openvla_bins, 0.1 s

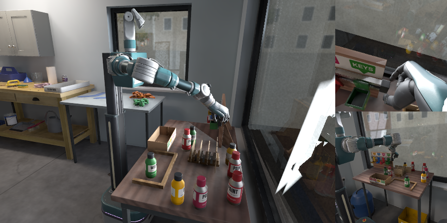R 297 53 1071, 13 77 63, 92 14 -36, 22, tips 14 21 124, 15 72 125, 7 43 70, -10 41 63, -22 40 56. Base. Camera 560, 2 -95 -31

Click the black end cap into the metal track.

125 122 119 128 128 128 59 129 129 128 128 128 128 128 128 128 129 127 129 128 128 128 128 128 128
